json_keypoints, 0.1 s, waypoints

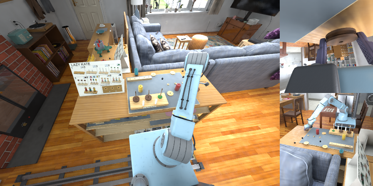R 469 -442 47, -28 -45 -85, 84 -55 1, 57. Base. Head -10 52. Camera 14 171 716, 61 -11 -79, -18 -98 0
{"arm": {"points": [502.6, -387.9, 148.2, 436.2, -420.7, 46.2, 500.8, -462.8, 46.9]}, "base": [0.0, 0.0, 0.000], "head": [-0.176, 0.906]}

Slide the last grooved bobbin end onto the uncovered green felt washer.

{"arm": {"points": [504.1, -367.5, 164.2, 441.5, -403.3, 62.4, 499.4, -439.0, 62.1]}, "base": [0.1, 0.6, 0.000], "head": [-0.179, 0.905]}
